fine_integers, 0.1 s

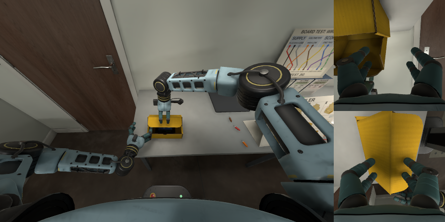R 487 13 947, -6 0 -100, -100 0 6, 58, tips 18 -37 131, 19 38 132, -19 37 131, -19 -37 131. L 442 139 893, 95 -16 -28, 19 98 8, 86, tips 18 53 130, 19 -49 131, -19 -50 131, -19 49 131. Base. Head 0 52. Camera 129 1 1454, 61 0 -79, 0 -100 0
48708,1326,94748,21888,-21959,-581,5841,1846,-3709,13074,1857,3753,13160,-1857,3708,13111,-1857,-3742,13061,44157,13929,89251,2311,18410,-611,8578,1836,5288,13039,1857,-4910,13120,-1857,-4981,13114,-1857,4935,13121,0,0,0,13,9063

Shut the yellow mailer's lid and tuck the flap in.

48726,1412,94700,21895,-21972,-566,5843,1846,-3707,13077,1857,3746,13176,-1857,3683,13097,-1857,-3778,13075,44885,17441,89472,6829,19762,-1417,8684,1838,5117,13092,1857,-5159,13070,-1857,-5196,13031,-1857,5132,13038,3,-1,-1,27,9063
